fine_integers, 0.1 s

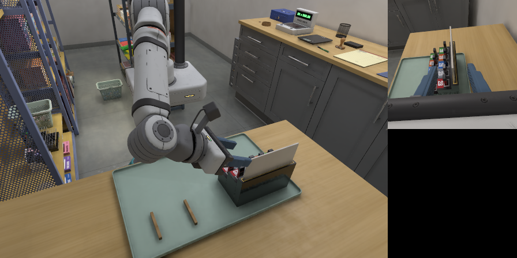R 732 22 1083, -6 88 -48, 100 6 -1, 51. Base. Camera 1066 -228 1460, -73 30 -61, 36 93 2
73184,2180,108312,-15141,-15979,-8856,5136,0,0,0

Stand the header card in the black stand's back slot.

73207,1767,109177,-15129,-15962,-8853,5999,-1,0,0
